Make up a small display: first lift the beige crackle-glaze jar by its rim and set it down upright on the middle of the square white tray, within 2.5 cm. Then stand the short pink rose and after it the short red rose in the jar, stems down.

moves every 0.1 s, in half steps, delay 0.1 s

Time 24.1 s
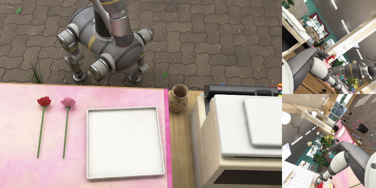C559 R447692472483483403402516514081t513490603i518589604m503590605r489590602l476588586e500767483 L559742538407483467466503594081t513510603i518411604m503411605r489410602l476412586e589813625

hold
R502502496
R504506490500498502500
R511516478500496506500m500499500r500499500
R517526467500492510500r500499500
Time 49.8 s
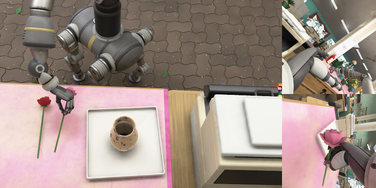C559 R445791406495581441600509503000t513533604i517544604m504545605r489539603l476541592e429710493 L559742538407483467466503594081t513510603i518411604m503411605r489410602l476412586e589813625

R508478496498510492500
R512468494498516490500
R518456495498520486500
R522448493499524482500m500494497
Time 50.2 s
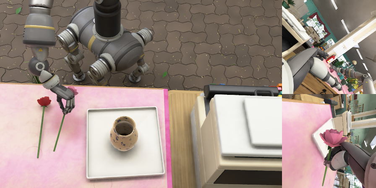C559 R446787405495581441600503495000t513533604i517544604m504545605r489539603l476541592e429708494 L559742538407483467466503594081t513510603i518411604m503411605r489410602l476412586e589813625

R524448491497528478500
R526448491497530478500
R528452491497530478500
R530454489497530476500
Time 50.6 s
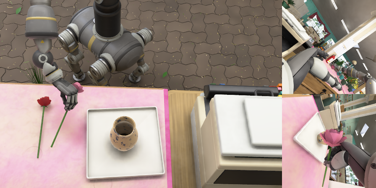C559 R451776403495581441596488476000t513533604i517544604m503544605r489539603l476541592e428703499 L559742538407483467466503594081t513510603i518411604m503411605r489410602l476412586e589813625

R528458489499530476500
R526460489499530476500
R528460491497530476500
R528462489497528476500
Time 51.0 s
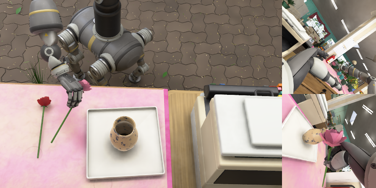C559 R458767401496581441585472456000t513533604i517544604m503544605r489539603l476541592e424701503 L559742538407483467466503594081t513510603i518411604m503411605r489410602l476412586e589813625

R528464489497528476500
R530464487499528476500t498508497i500497499
R532464489499528474500
R530464487499528474500
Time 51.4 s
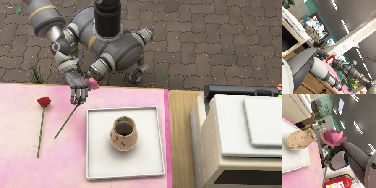C559 R464759399498580441567457440000t513533604i517544604m503544605r489539603l476541592e411713503 L559742538407483467466503594081t513510603i518411604m503411605r489410602l476412586e589813625

R530464487499526472500
R530464487499526472500
R532466489499526472500
R532468487501526472500
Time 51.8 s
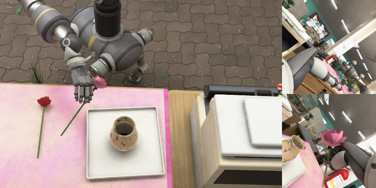C559 R472750396503580440541444428000t513533604i517544605m503544605r489539603l476541592e408730496 L559742538407483467466503594081t513510603i518411604m503411605r489410602l476412586e589813625

R532468487503524472500
R534468487503522470500
R534468487503522468500
R537468485505520468500
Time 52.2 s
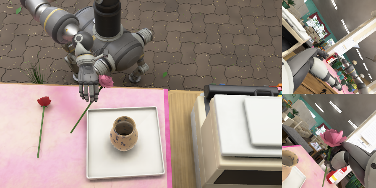C559 R478744393509580441518440422000t513533604i517544605m503544605r489539603l476541592e413728493 L559742538407483467466503594081t513510603i518411604m503411605r489410602l476412586e589813625

R539466483507520468500
R539466485509518468500
R539464485511518468500
R537464485513516468500
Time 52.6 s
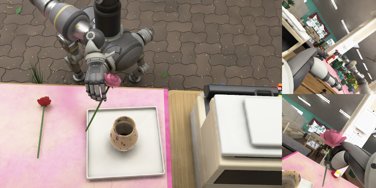C559 R486737390519580443492443418000t513533604i517544605m503544605r489539603l476541592e423720490 L559742538407483467466503594081t513510603i518411604m503411605r489410602l476412586e589813625

R539468485513516470500t498508497i500498499m501493496
R537472483515514470500
R535480485515512472500
R530486487515510476500t498509497
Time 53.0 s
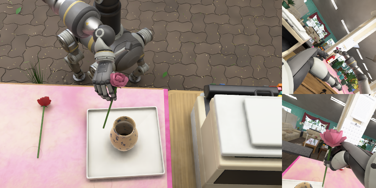C559 R495730387531580449471457415000t513533604i518544604m504544605r489539603l476541592e434714488 L559742538407483467466503594081t513510603i518411604m503411605r489410602l476412586e589813625

R524492489513508482500t498508497i500498500
R518496493508506486500
R510498496504504492500
R504500498502502496500
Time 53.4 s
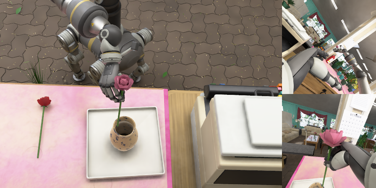C559 R501728385540579454460470414000t513533604i518544605m504544605r489539603l476541592e442712486 L559742538407483467466503594081t513510603i518411604m503411605r489410602l476412586e589813625

hold
hold
hold
R502502500502500500500
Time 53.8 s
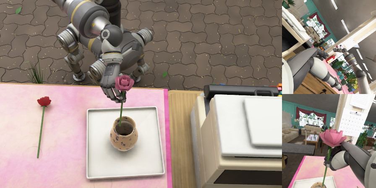C559 R502728385541579454459471414000t513532604i518544605m504544605r489539603l476541592e443712486 L559742538407483467466503594081t513510603i518411604m503411605r489410602l476412586e589813625

R504506498504500500500
R510516494506500502500
R516526493510500502500
R522540491512500504500
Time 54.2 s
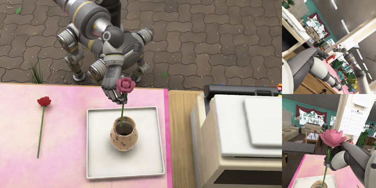C559 R503731384540581457459474413000t513532604i518544605m504544605r489539603l476541592e445713485 L559742538407483467466503594081t513510603i518411604m503411605r489410602l476412586e589813625

R524552489514500506500
R524564491512500510500
R524572491510500514500
R522578493509500516500
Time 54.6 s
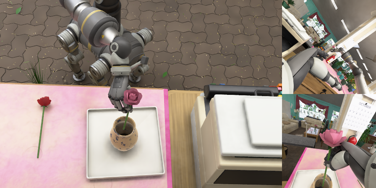C559 R508743382535587465460480411000t513532604i518544605m504544605r489539603l476541592e452715482 L559742538407483467466503594081t513510603i518411604m503411605r489410602l476412586e589813625

R518580495507498516500
R512576496506498514500
R508568496504500510500
R504556498502500508500
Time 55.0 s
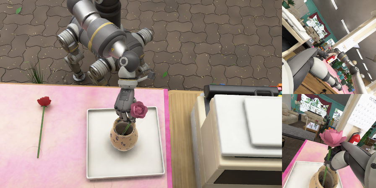C559 R511759381525592470463480409000t513532604i518544605m504544605r489539603l476541592e459720480 L559742538407483467466503594081t513510603i518411604m503411605r489410602l476412586e589813625

R500544502
R496530502
R494520502502500500500
R498512502
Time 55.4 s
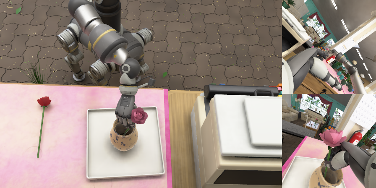C559 R511768381523593470464480409000t513532604i518544605m504544605r489539603l476541592e460723478 L559742538407483467466503594081t513510603i518411604m503411605r489410602l476412586e589813625

R500506500t499506498m500495497
Rt500502499i500499500m500498499
Rt500499500i500501500m500501500
Rr500501500l500501500
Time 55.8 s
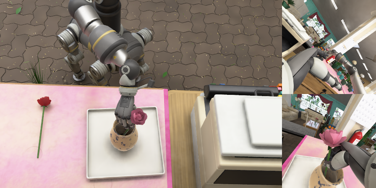C559 R511769381523593471464480409000t513532604i518544605m504545605r489539603l476541592e460724478 L559742538407483467466503594081t513510603i518411604m503411605r489410602l476412586e589813625

Rt500499500i500501500m500501500r500502500l500502500
Ri500502500l500502500
Rt500497500i500504500m500503500r500504500l500504500
Rt500493500i500509500m500508500r500509500l500507500
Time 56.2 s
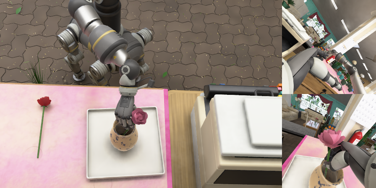C559 R511769381523593471464480409003t513530604i518545605m504546605r489541603l477543592e460724478 L559742538407483467466503594081t513510603i518411604m503411605r489410602l476412586e589813625

Rt500490500i500511500m500511499r500513500l500513500
Rm500508500r500514500l500511500
Rt500497500r500508500
Rr500504500l500505500
